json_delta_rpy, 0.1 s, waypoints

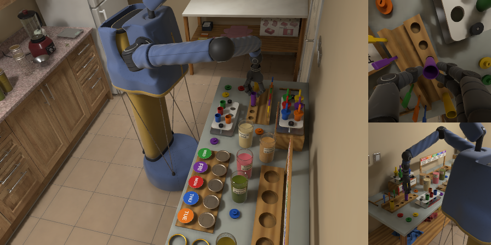R 646 159 124, 0 0 -100, -98 22 0, 27, tips 0 -25 176, 15 25 177, -15 24 178. Base. Camera 1188 -1379 1397, -44 59 -68, 86 50 -11

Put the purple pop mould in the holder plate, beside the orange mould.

{"arm": {"position": {"x": -3.5, "y": -13.8, "z": 20.0}, "rotation": {"roll": 0.3, "pitch": 0.1, "yaw": 0.3}, "grip": 0.09, "thumb": {"thumb_x": 0.0, "thumb_y": 11.3, "thumb_z": -3.9}, "index": {"index_x": 0.0, "index_y": -9.6, "index_z": -2.9}, "middle": {"middle_x": 0.0, "middle_y": -9.7, "middle_z": -2.9}}, "base": {"forward": 0.1, "left": -0.6, "turn_left": 0.0}}
